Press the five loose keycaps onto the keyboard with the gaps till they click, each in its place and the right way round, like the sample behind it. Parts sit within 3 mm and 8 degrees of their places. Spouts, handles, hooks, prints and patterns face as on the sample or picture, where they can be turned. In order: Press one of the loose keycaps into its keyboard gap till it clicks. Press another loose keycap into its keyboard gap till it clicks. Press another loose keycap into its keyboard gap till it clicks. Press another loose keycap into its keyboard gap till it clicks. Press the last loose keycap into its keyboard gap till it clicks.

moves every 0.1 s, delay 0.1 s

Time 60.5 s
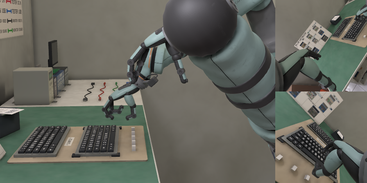C509 R492568557499600500400499509024t514514592i513565592m505536563e569511606 L511527463500600500598500482081t513510603i518411604m503410605e521498387

R523483496500505499500t501481509i500514509
R512493497500503499500t502485505i501508504
Rt500491501i501505499
hold
Rt499499500
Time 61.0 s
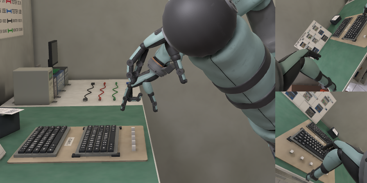C509 R502561555499600500402499518058t514491603i513587605m505536563e575510607 L511527463500600500598500482081t513510603i518411604m503410605e521498387

hold
hold
hold
hold
hold
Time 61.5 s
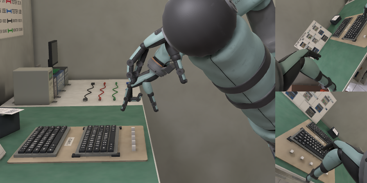C509 R502561555500600500402500518058t513490603i513586605m505536563e575510607 L511527463500600500598500482081t513510603i518411604m503410605e521498387

hold
hold
hold
